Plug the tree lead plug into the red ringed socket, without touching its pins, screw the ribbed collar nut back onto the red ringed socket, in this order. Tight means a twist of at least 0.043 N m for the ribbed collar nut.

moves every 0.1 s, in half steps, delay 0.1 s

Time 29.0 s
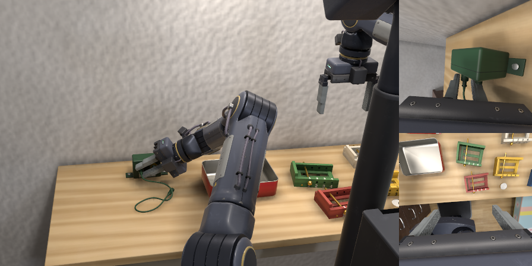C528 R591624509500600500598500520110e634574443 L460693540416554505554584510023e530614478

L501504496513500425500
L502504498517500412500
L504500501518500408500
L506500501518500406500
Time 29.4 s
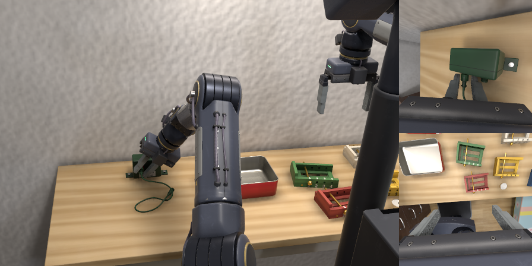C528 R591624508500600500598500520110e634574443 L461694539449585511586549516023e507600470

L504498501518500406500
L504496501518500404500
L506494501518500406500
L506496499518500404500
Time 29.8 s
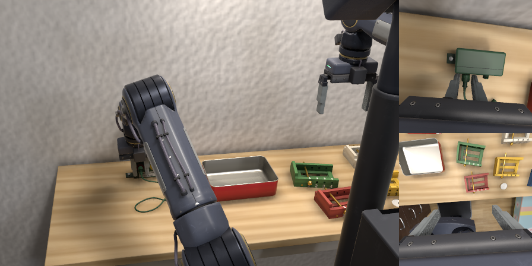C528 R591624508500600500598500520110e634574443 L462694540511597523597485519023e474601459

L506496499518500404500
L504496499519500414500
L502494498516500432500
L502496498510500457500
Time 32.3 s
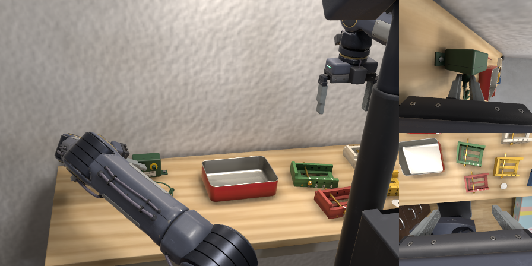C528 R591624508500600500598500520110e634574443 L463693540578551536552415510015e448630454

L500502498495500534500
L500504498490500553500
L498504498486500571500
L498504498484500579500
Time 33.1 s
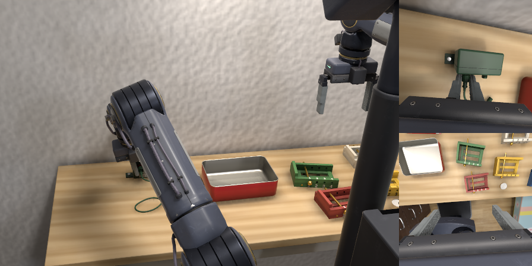C528 R591624508500600500598500520110e634574444 L462694540508597522597487519015e472602459

L501500496485500575500
L501500496485500577500
L500498498484502579500e656530553
L500498498485502577500
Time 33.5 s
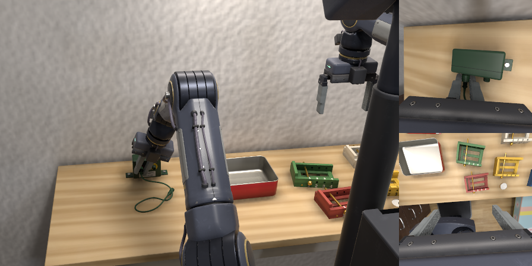C528 R591624509500600500598500520110e634574443 L460694540455588513589543518015e499598467

L502498498485500575500
L504496499489500561500
L506496499492500543510
L506498499495500523508
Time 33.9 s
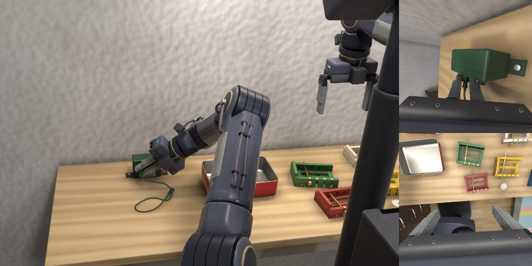C528 R591624509500600500598500520110e634574443 L460693540418557506557581512015e527611477

hold
hold
L502502498501500496500
L500502498503500480500
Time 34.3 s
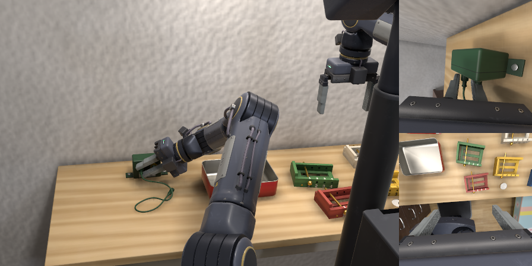C528 R591624508500600500598500520110e634574443 L461693540414552505552585510023e532616478

L500504498508500461500
L499504496511500437500
L503504496516500417500
L504504499518500408500
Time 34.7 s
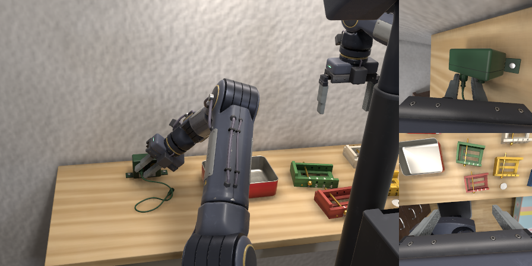C528 R591624509500600500598500520110e634574443 L461694540436576508576563514023e521606475

L504502499518500406500
L506500501518500404500
L506496501518500406500
L506496501518500406500
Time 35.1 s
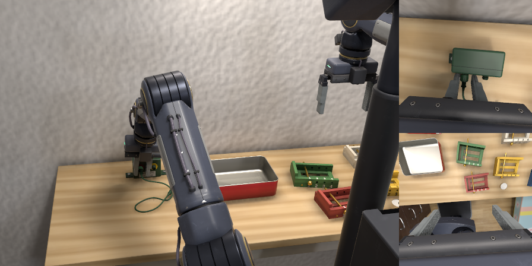C528 R591624508500600500598500520110e634574443 L462695540495598520598501519023e486598463

L506496499518500406500
L506496499518500404500
L504496499518500406500
L502496498516500421500
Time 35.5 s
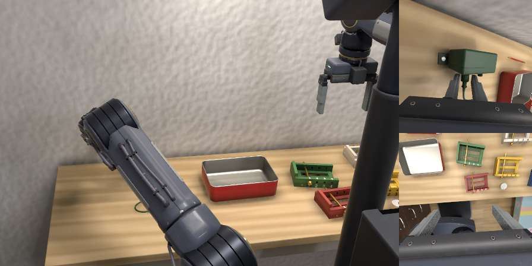C528 R591624508500600500598500520110e634574443 L463694540554578531578439515023e459612456

L502496498513500441495
L504496499507500467500
hold
hold
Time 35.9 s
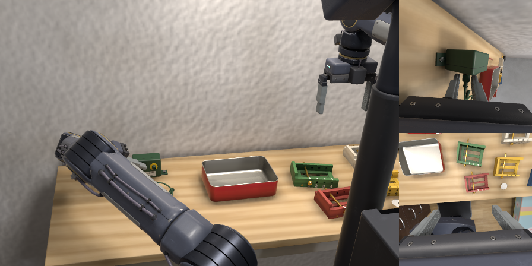C528 R591624508500600500598500520110e634574443 L463693540577552536552415510023e448629454

hold
L502500498500500500495
hold
L500500498500500500495
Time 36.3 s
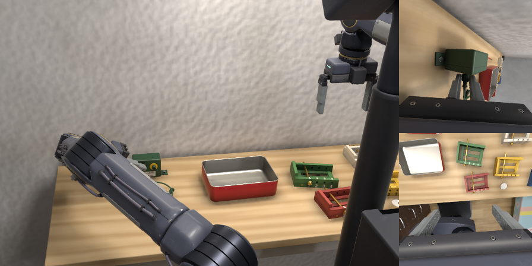C528 R591624508500600500598500520110e634574443 L463693540578552536552415510016e448630454

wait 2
L500500498499500504500
L500502498498500516500
L500502498493500533500
L500504498490500555500
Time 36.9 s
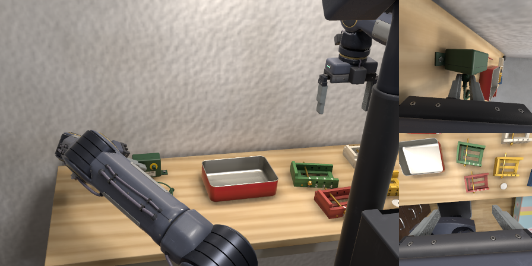C528 R591624508500600500598500520110e634574443 L463693540576555536555417510015e449628454

L500504498486500571500
L500504498484500579500
L498502498484502579500
L498502498486502579500
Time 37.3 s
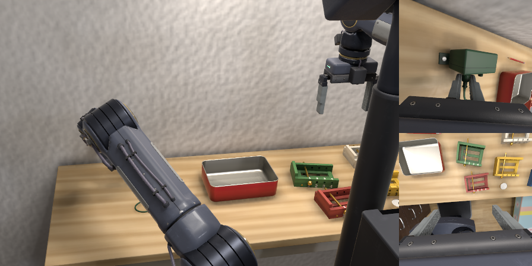C528 R591624508500600500598500520110e634574443 L462694540542586529586452517015e461610456

L498500498487502575500
L500500498485502575500
L500500498484500579500
L500500498484500579500
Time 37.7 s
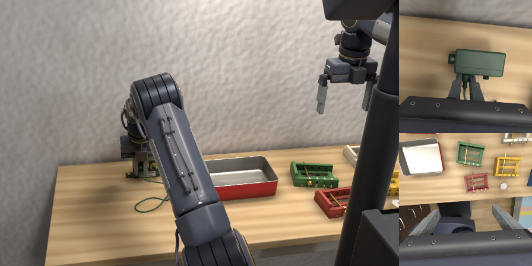C528 R591624508500600500598500520110e634574443 L461694540489598519598507519015e484598463

L500498498485502577500
L500498498485502577500
L502498498485502575500
L504496499489502563500
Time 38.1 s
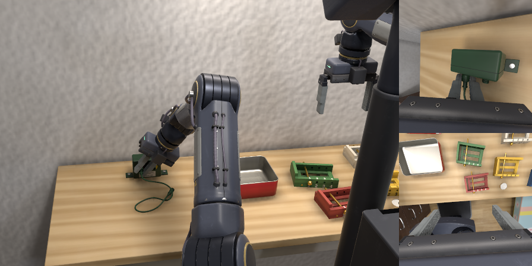C528 R591624509500600500598500520110e634574443 L460694540438578509578561515015e514603473

L506496499491502545500
L506498499496500524500
L508500499499500508500
L508500499
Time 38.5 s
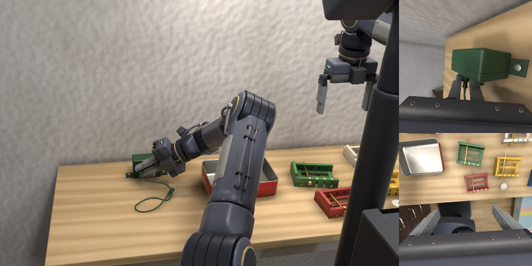C528 R591624509500600500598500520110e634574443 L460693540415552505552585510015e531615478

hold
L508500499500500498510
L508500499500500498508
hold
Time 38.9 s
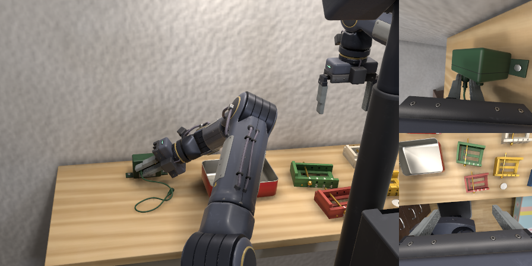C528 R591624508500600500598500520110e634574443 L460693540414551505551585510015e531615478

hold
hold
hold
L500500498501500496500
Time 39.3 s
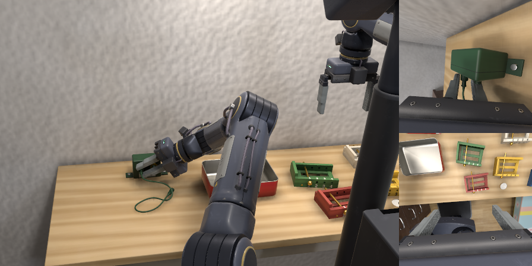C528 R591624508500600500598500520110e634574443 L461693540414552505552585510023e532615478

L500500498503500482500
L498502498508500461500
L499504496512500435500
L503504496514500417500
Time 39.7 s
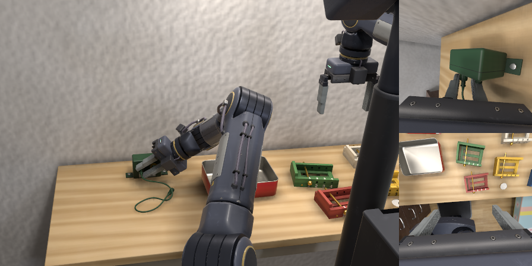C528 R591624509500600500598500520110e634574443 L461694540422562506563577512023e526610476

L504502499518498408500
L504502501518498406500
L506500501518500408500
L506496499518500404500
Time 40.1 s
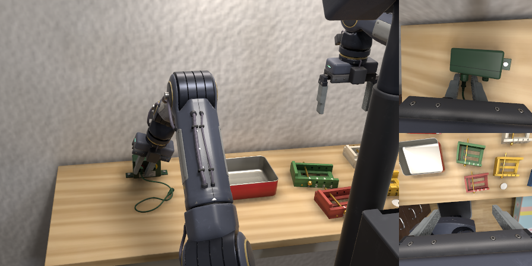C528 R591624508500600500598500520110e634574443 L462695540471594515595526519023e494598466

L506496499518500404500
L506496501520500406500
L506496501520500406500
L506494499520502408500
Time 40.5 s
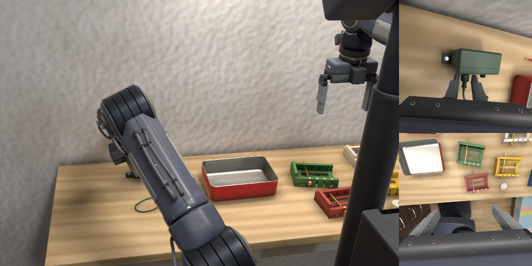C528 R591624508500600500598500520110e634574443 L463694540534590527590460518023e464607457

L502496498515502423500
L502498498513500441495
L504496499507500467500
hold
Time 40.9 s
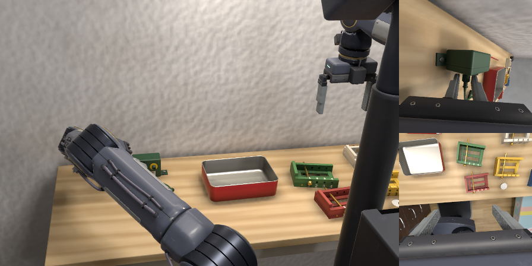C528 R591624508500600500598500520110e634574443 L463693540574557536557418511023e449627454

hold
hold
L502500498500500500495
hold
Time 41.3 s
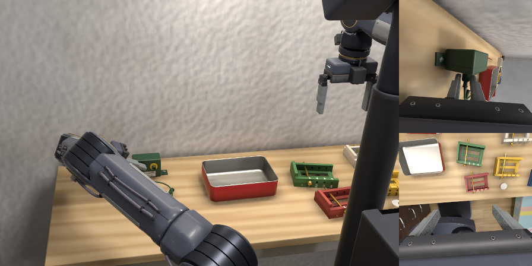C528 R591624508500600500598500520110e634574443 L463693540578552536552415510018e448630454

L500500498500500500495
hold
hold
L500500498499500504500
L500502498495500518500
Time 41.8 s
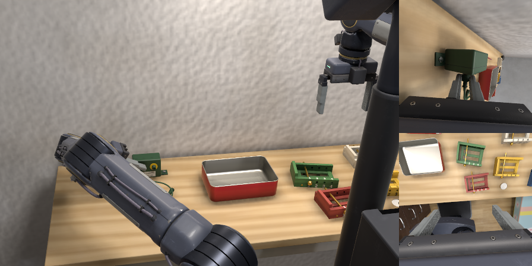C528 R591624508500600500598500520110e634574443 L463693540578551536552415510015e448630454

L500502498493500533500
L500504498490500555500
L500504498486500571500
L500504498484500579500
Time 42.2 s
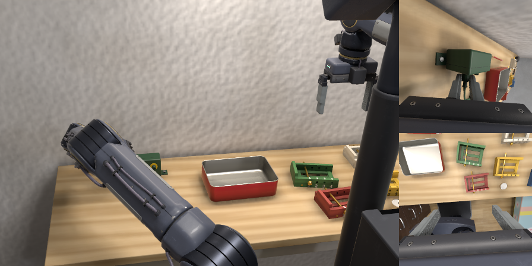C528 R591624508500600500598500520110e634574443 L463693540564569534569429513015e453620455

L500504498485500577500
L500504498485502577500
L500502498485502577500
L500502498487502575500
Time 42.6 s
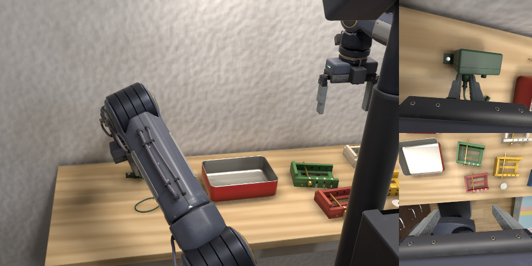C528 R591624508500600500598500520110e634574444 L462694540515596524596480519015e472602459

L500502498487502577500
L500500498485502575500
L500500498485502577500
L500500498485500577500
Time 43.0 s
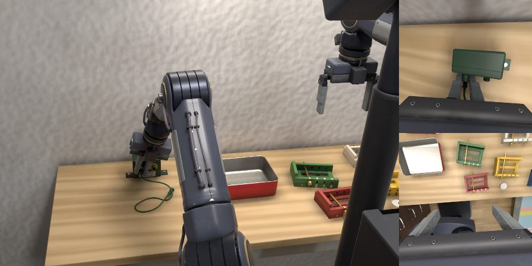C528 R591624508500600500598500520110e634574444 L461694540461591514591536518015e499598468

L502498498485500575500
L504498499487502561500
L504498499491502545510
L506500499496500524508
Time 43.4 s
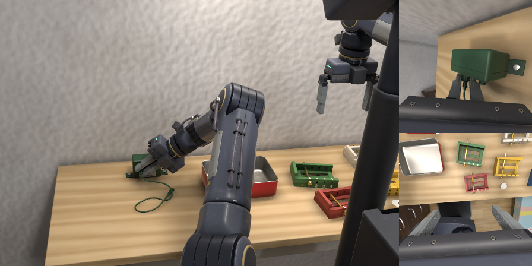C528 R591624509500600500598500520110e634574443 L460693540421560506561579512015e526610477

L506500499
hold
hold
hold
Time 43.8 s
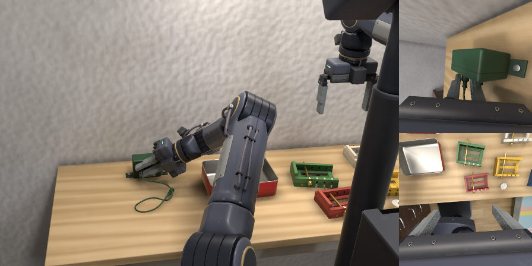C528 R591624508500600500598500520110e634574443 L460693540414552505552585511023e531615478

L500500498501500496500
L500502498503500482500
L500502498506500462500
L501504496511500437500
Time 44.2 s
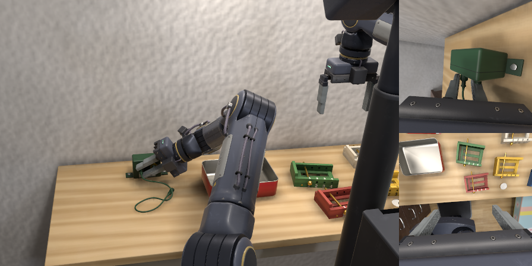C528 R591624509500600500598500520110e634574443 L461693540417556506556582511023e529613477

L502504498516500417500
L504504499518498408500
L504502499518500406500
L506500499518500408500
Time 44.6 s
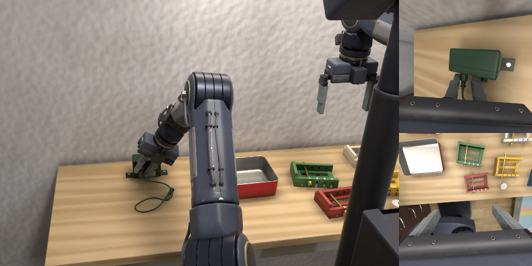C528 R591624508500600500598500520110e634574443 L461695540457589512589541518023e502599469

L506496501518500408500
L506496501518500406500
L504496501518500406500
L506496499518500406500
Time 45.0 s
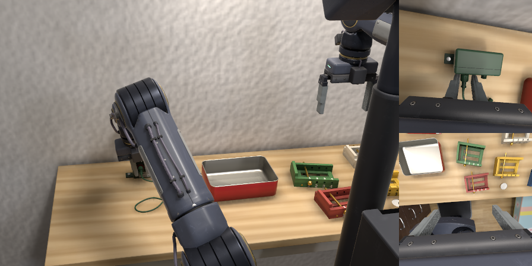C528 R591624508500600500598500520110e634574443 L463694540519595524595476519023e470603458

L506496499520500408500
L502494498517500424500
L500496498513500441500
L504498499507502467500
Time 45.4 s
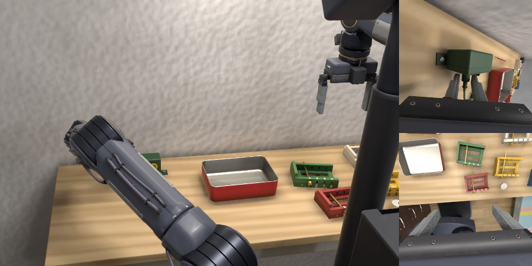C528 R591624508500600500598500520110e634574443 L463693540569564535564424513023e451623454

L505500497
hold
hold
L502500498500500500495
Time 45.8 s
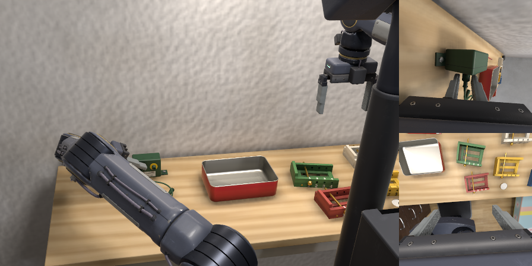C528 R591624508500600500598500520110e634574443 L463693540577552536552415510023e448630454

hold
hold
hold
L500498498500500500495
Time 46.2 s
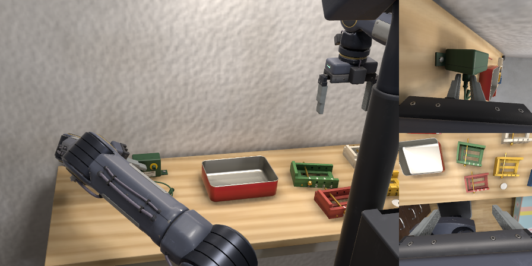C528 R591624508500600500598500520110e634574443 L463693540578552536552415510018e448630454

hold
L500500498500500500495
hold
L500500498500498502500
L500500498496500516500
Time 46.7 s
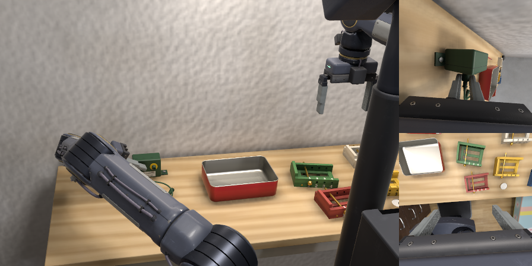C528 R591624508500600500598500520110e634574443 L463693540578552536552415509015e448630454

L500502498493500533500
L500504498490500555500
L498504498486500571500
L498504498484500579500
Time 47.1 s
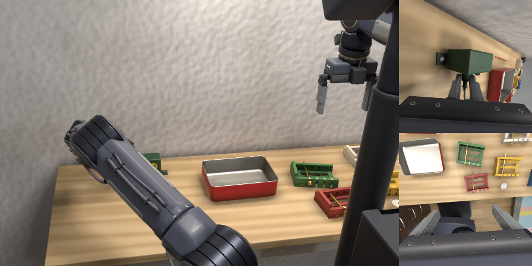C528 R591624508500600500598500520110e634574443 L463694540559573533574434514016e452620454

L498502498484500579500
L498502498486502579500
L498500498487502577500
L500500498485502575500
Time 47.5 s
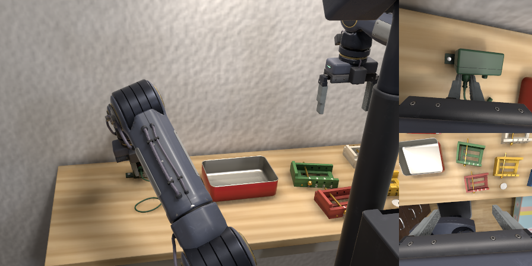C528 R591624508500600500598500520110e634574444 L462694540509597523597487519015e472602459

L500498498485502577500
L500498498484502579500
L500498498484502579500
L502496498484500579500
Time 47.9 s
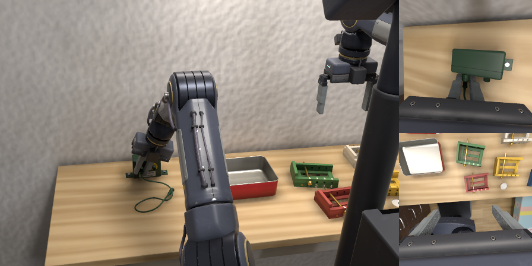C528 R591624508500600500598500520110e634574443 L460694540455588512589543517015e498598467

L502496498487500573500e643574545
L504496501489502563500
L506496501491502545510
L508498501496500524508
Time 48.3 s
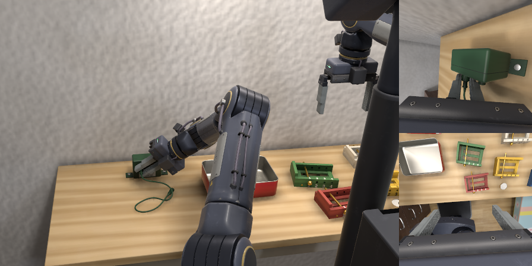C528 R591624509500600500598500520110e634574443 L460693540418557505557581511015e527611477

L508498501499500508500
hold
L504502499501502496500
L502502498503500480500
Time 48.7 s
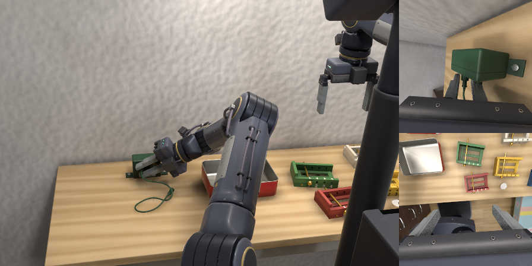C528 R591624508500600500598500520110e634574443 L460693540414551505552585510023e532616478

L502504498506500460500
L500504498511500437500
L502504498516500417500
L504504499518498408500
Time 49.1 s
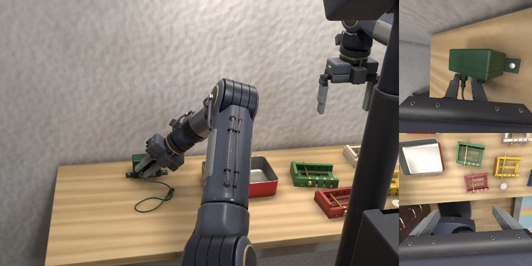C528 R591624509500600500598500520110e634574443 L461694540436576509576563514023e520606474

L504502499518498406500
L506500499518500404500
L506498499518500406500
L506496499518500406500
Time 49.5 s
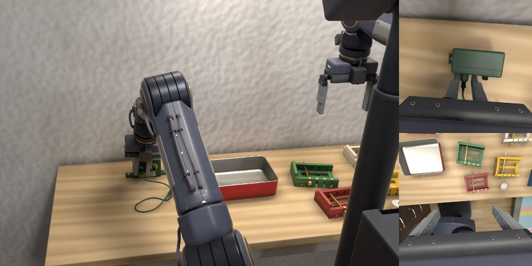C528 R591624508500600500598500520110e634574443 L462695540496598520598500519023e485598463

L506496501518500406500
L506496501518500404500
L504496499518500406500
L502496498515500423500
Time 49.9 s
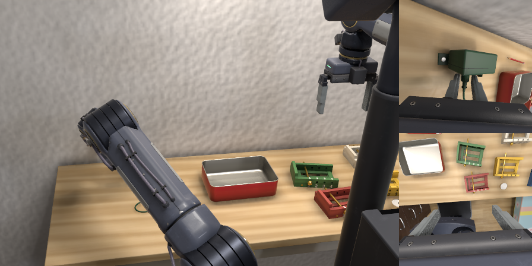C528 R591624508500600500598500520110e634574443 L463694541555578531578439516023e459612456

L503496496513500441495
L505496497509500467500
hold
hold
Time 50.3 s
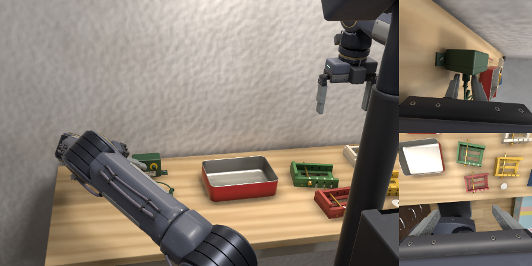C528 R591624508500600500598500520110e634574443 L463693540577552537552415510021e448629454

L502500498498502500495
hold
L502500498500500500495
hold
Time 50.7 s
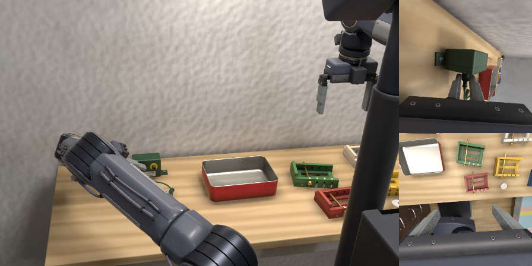C528 R591624508500600500598500520110e634574443 L463693540578551536552415510016e448630455

L502502498499500504500
L502502498495500518500
L500502498493500533500
L500504498490500555500
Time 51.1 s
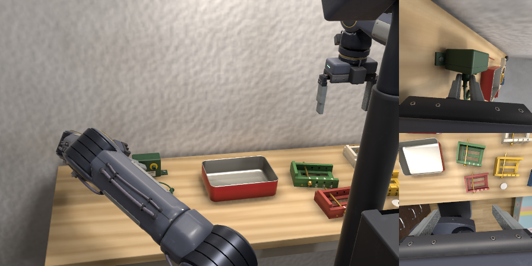C528 R591624508500600500598500520110e634574443 L463693540574558535558419511015e449628454

L500506498486500571500
L500504498484500579500
L498504498484502579500
L498502498485502577500
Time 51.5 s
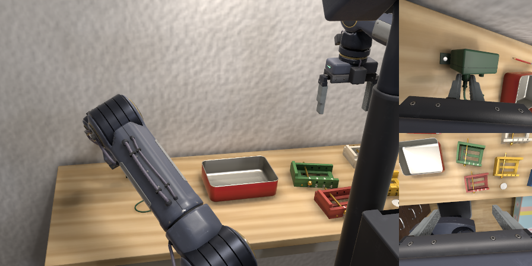C528 R591624508500600500598500520110e634574443 L462694540536589528589458518015e461610456

L498502498484502579500
L500500498486502579500
L500500498487502577500
L500500498485502575500
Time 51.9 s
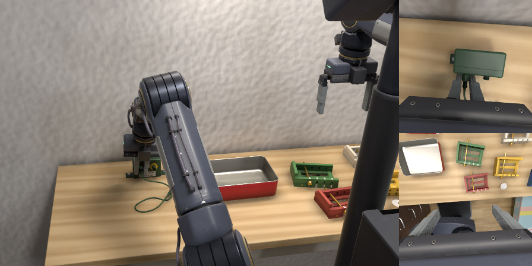C528 R591624509500600500598500520110e634574444 L461694540481596518597516519015e485598463

L500500498485502575500
L500498498485500577500
L502498498485500577500
L504496501489502563500
